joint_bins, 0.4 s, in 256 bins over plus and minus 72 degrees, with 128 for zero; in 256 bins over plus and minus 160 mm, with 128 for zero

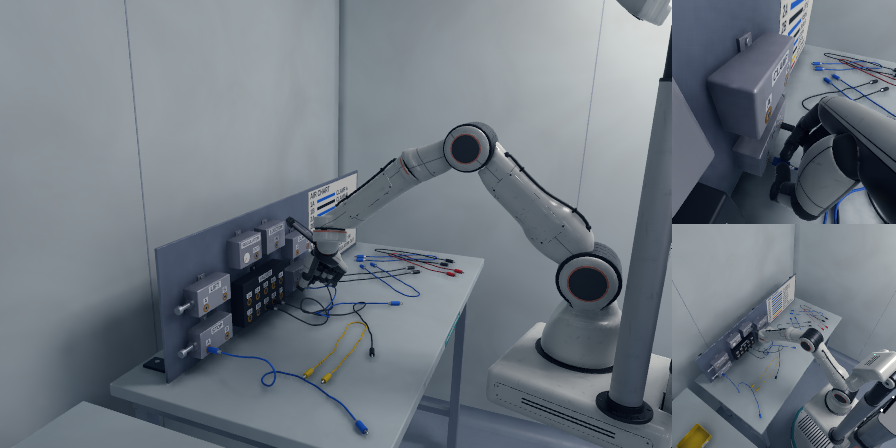R joints -13 40 89 -70 45 129, 810 55 889, 42 19 -89, 27 -96 -7, 0, tips 24 53 155, 26 78 157, 9 65 88, -15 61 79, -31 59 72. Torso joints 517. Base. Camera -178 1092 1471, 62 -74 -26, -77 -64 1

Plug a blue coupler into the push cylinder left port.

128 128 127 129 128 127 0 129 132 126 128 125 126 128 127 129 128 128 128 128 128 128 128 128 128 128
